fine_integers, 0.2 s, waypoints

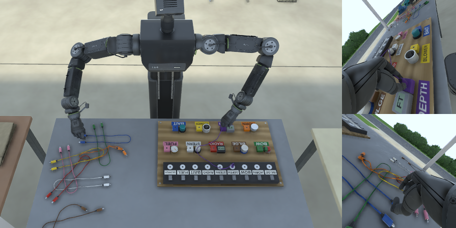R 356 -455 55, 10 19 -98, 98 16 14, 12, tips 14 22 91, 14 57 91, 5 36 63, -8 33 55, -17 33 50. L 299 321 57, -1 -6 -100, -65 76 -4, 3, tips 12 -27 104, 13 -47 106, 5 -38 52, -8 -35 47, -18 -35 43. Base. Camera 1263 -53 1436, -61 4 -79, 4 100 3
35562,-45520,5518,-19809,-23552,-3357,1237,1381,2193,9087,1445,5744,9128,521,3635,6252,-810,3341,5539,-1746,3300,4975,29896,32120,5700,10726,-29192,809,277,1243,-2693,10439,1338,-4663,10598,533,-3796,5250,-829,-3503,4728,-1824,-3461,4280,0,0,0

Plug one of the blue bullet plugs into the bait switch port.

35009,-47946,3590,-20715,-20621,-3194,1216,1387,2200,9088,1447,5749,9123,521,3637,6263,-815,3330,5532,-1724,3299,4980,29888,32140,5469,10717,-29173,814,0,1338,-3910,10050,1540,-3290,10081,531,-3792,5233,-836,-3517,4710,-1796,-3464,4276,2,4,2
